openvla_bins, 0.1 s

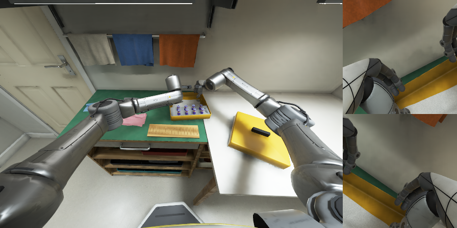R 184 -147 830, -11 55 83, -6 -84 55, 33, tips 14 26 134, 25 75 135, 6 75 135, -11 76 131. L 35 -140 819, 9 54 84, 9 83 -55, 34, tips 14 -26 134, 25 -75 135, 7 -76 135, -12 -77 131. Base. Head -4 45. Camera 564, 0 -70 -72

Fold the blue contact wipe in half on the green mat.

123 130 120 125 130 127 101 128 128 128 128 128 128 128 128 128 128 128 128 122 131 120 124 127 128 102 128 128 128 128 128 128 128 128 128 128 128 128 128 128 128 128 128
